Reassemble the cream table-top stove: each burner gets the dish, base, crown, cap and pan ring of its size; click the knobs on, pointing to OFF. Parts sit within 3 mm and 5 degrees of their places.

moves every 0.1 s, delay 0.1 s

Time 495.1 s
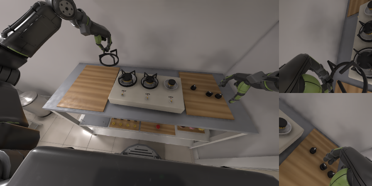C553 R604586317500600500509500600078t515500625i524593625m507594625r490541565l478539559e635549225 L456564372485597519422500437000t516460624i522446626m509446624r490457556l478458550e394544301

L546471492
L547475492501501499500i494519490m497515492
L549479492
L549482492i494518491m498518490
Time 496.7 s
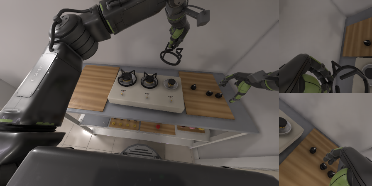C553 R604586317500600500509500600078t515500625i524593625m507594625r490541565l478539559e634549225 L541557362484597519420499439000t512460624i525448625m505444626r490457556l478458550e458530318

L514548497e508514501
L508548497501501499500e504521503
L503544498e502524504
L499536499e500520503
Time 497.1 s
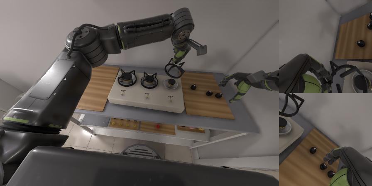C553 R603586317500600500509500600078t515500625i524593625m507594625r490541565l478539559e634549225 L548578361485597520420500440000t513460624i524447625m505445625r490457556l478458550e462537319

L498524500t510465482m500517491e502517502
L499514499e503515501
L499505498e501506500
L499500498e503503500
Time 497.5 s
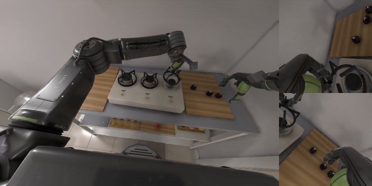C553 R603586317500600500509500600078t515500625i524593625m507594625r490541565l478539559e635549225 L549591361485597520420500440000t513461624i524447626m503446625r490457556l478458550e461545320

Le503502500
hold
hold
hold
